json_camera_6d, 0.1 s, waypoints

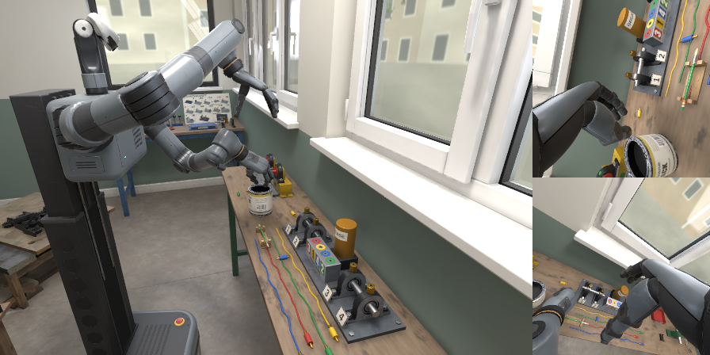R -34 -204 955, 1 93 38, 100 -3 3, 96, tips 17 -13 122, 29 106 123, 6 107 125, -18 107 121. L -21 17 1173, 13 63 77, -96 -10 25, 21, tips 17 -28 124, 25 -65 125, 6 -65 125, -13 -40 67. Base. Camera 651, -1 -93 -38
{"right": {"position": [-0.034, -0.204, 0.955], "rotation": [-0.038, -0.377, 0.926, 0.999, -0.027, 0.030], "gripper": 0.096, "thumb": [0.017, -0.013, 0.122], "index": [0.029, 0.106, 0.123], "middle": [0.006, 0.107, 0.125], "ring": [-0.018, 0.107, 0.121]}, "left": {"position": [-0.021, 0.017, 1.173], "rotation": [-0.234, 0.771, -0.592, -0.963, -0.103, 0.247], "gripper": 0.021, "thumb": [0.017, -0.028, 0.124], "index": [0.025, -0.065, 0.125], "middle": [0.006, -0.065, 0.125], "ring": [-0.013, -0.040, 0.067]}, "base": [0.000, 0.000, 0.000]}

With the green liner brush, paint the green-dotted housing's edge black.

{"right": {"position": [-0.035, -0.204, 0.955], "rotation": [-0.038, -0.377, 0.925, 0.999, -0.027, 0.030], "gripper": 0.096, "thumb": [0.017, -0.013, 0.122], "index": [0.029, 0.106, 0.124], "middle": [0.006, 0.107, 0.125], "ring": [-0.018, 0.107, 0.121]}, "left": {"position": [-0.014, 0.093, 1.126], "rotation": [0.110, 0.498, -0.860, -0.994, 0.074, -0.084], "gripper": 0.021, "thumb": [0.017, -0.028, 0.124], "index": [0.026, -0.066, 0.124], "middle": [0.006, -0.065, 0.125], "ring": [-0.013, -0.040, 0.067]}, "base": [0.000, 0.000, -0.001]}
